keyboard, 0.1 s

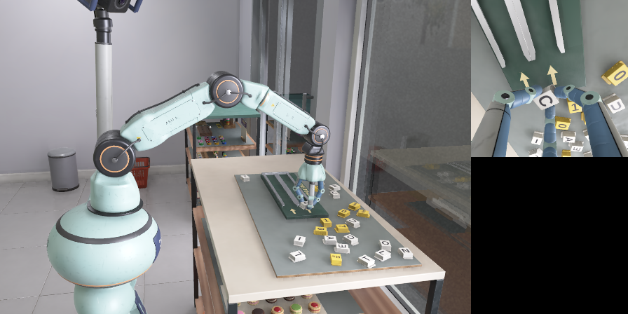R 261 595 1323, -4 100 -1, 82 3 -57, 26, tips 0 -22 147, 15 9 145, -20 13 147. Base. Camera 658, 0 31 95, 100 -1 0

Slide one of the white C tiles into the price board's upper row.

> d5 w8 e4 x15
